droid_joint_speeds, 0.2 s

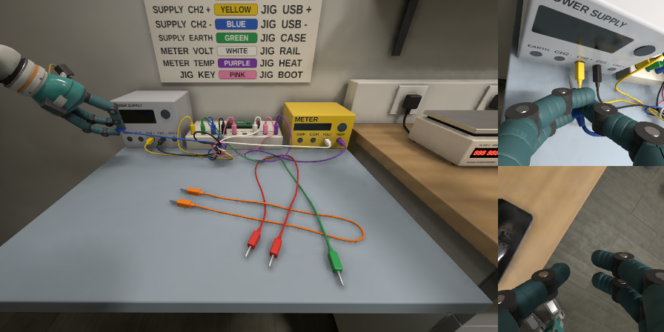R joints 75 85 -57 108 -101 98 -21, 451 -420 230, 14 -31 -94, -51 -84 20, 19, tips 0 -19 146, 12 18 147, -12 17 147. L joints 61 102 -88 98 -60 9 -72, 484 520 100, 68 -14 -72, 31 -84 45, 0, tips 0 7 144, 12 4 142, -12 -12 147. Torso joints 484. Base. Head 24 31. Camera 190 36 263, 78 35 -52, 41 -91 0

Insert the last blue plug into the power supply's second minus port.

[0.00, 0.00, 0.00, 0.00, 0.00, 0.00, 0.00, 0.85, 0.000, 0.000, 0.000, 0.000, 0.000, 0.000, 0.000, 0.000, 0.000, -1.55, -0.15, 1.50, -0.09, 1.23, -0.31, -1.62, 1.00, 0.000, 0.026, 0.023, 0.000, -0.010, 0.011, 0.000, -0.011, 0.010, 0.000, 0.000, 0.000, 0.00, 0.00, 0.00]
